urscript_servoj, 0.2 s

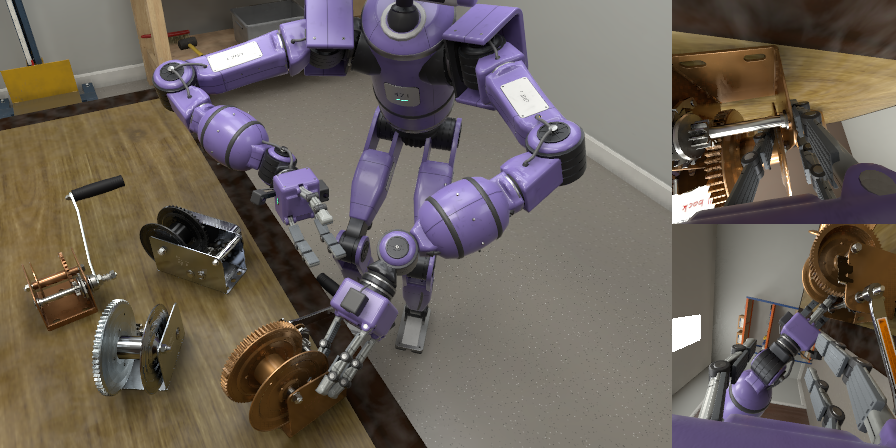R joints 85 75 -67 126 -38 -31 23, 649 -5 204, 73 69 0, 0 0 -100, 80. L joints 114 59 -92 84 -150 31 -104, 865 69 91, 80 -27 -53, 33 94 1, 29. Torso joints 294. Camera 1415 275 907, -73 -25 -64, -32 95 1
servoj([1.4760, 1.3173, -1.1704, 2.1906, -0.6662, -0.5381, 0.3997]) # right
rq_move(96) # right
servoj([1.9817, 1.0210, -1.6020, 1.4711, -2.6159, 0.5396, -1.8185]) # left
rq_move(198) # left
set_torso([0.294])

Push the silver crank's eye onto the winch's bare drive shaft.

servoj([1.4748, 1.3157, -1.1693, 2.1859, -0.6682, -0.5345, 0.4026]) # right
servoj([1.9764, 0.9967, -1.5867, 1.4494, -2.6113, 0.5983, -1.7780]) # left
rq_move(139) # left
